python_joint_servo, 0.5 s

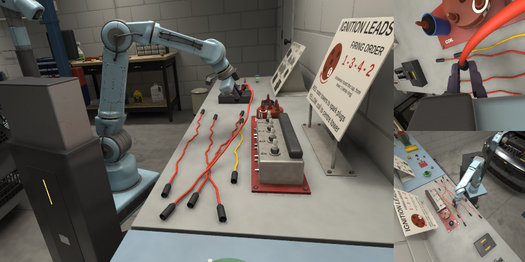R joints 75 9 21 103 -4 45 13, 364 -410 156, 39 -32 -86, -92 -16 -36, 16. Torso joints 300. Base. Camera -602 -761 409, 81 46 -37, 46 -88 -9
arm.servo_j([1.302, 0.164, 0.359, 1.799, -0.075, 0.785, 0.228])
arm.gripper.move(0.016)
torso.move(0.300)
base.move(0.000, 0.000, 0.000)

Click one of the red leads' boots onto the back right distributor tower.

arm.servo_j([1.463, 0.217, 0.468, 1.764, -0.064, 0.599, -0.100])
arm.gripper.move(0.000)
